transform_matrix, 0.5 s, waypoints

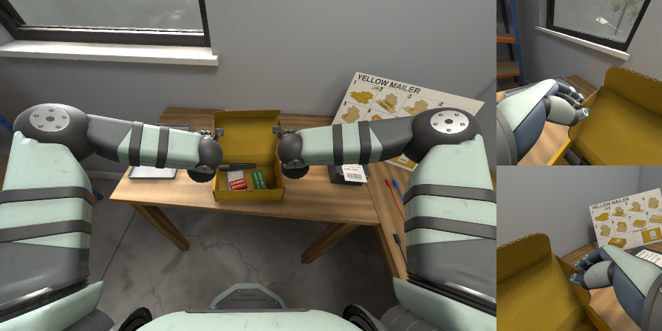R 597 -119 200, 76 44 -47, 50 -86 0, 2, tips 13 33 105, 16 49 106, 3 47 105, -11 44 103. L 589 110 200, 76 -44 -47, -50 -86 0, 3, tips 14 -34 103, 18 -51 105, 2 -48 106, -10 -46 102. Base. Head -1 52. Camera 131 -1 624, 62 -1 -79, -1 -100 0
right matrix: 0.403 0.504 0.764 0.597 0.239 -0.863 0.445 -0.119 0.883 0.003 -0.468 0.200; gripper: 0.002; thumb: 0.013 0.033 0.105; index: 0.016 0.049 0.106; middle: 0.003 0.047 0.105; ring: -0.011 0.044 0.103
left matrix: 0.401 -0.504 0.764 0.589 -0.238 -0.863 -0.445 0.110 0.884 -0.004 -0.467 0.200; gripper: 0.003; thumb: 0.014 -0.034 0.103; index: 0.018 -0.051 0.105; middle: 0.002 -0.048 0.106; ring: -0.010 -0.046 0.102
base: 0.000 0.000 0.000
head: -0.010 0.900

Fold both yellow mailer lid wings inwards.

right matrix: 0.409 0.476 0.778 0.596 0.226 -0.879 0.419 -0.089 0.884 0.004 -0.468 0.200; gripper: 0.013; thumb: 0.012 0.027 0.104; index: 0.016 0.052 0.104; middle: 0.003 0.053 0.105; ring: -0.011 0.053 0.103
left matrix: 0.411 -0.470 0.781 0.587 -0.223 -0.883 -0.414 0.079 0.884 -0.005 -0.467 0.199; gripper: 0.021; thumb: 0.013 -0.024 0.104; index: 0.018 -0.059 0.105; middle: 0.004 -0.057 0.105; ring: -0.010 -0.056 0.102
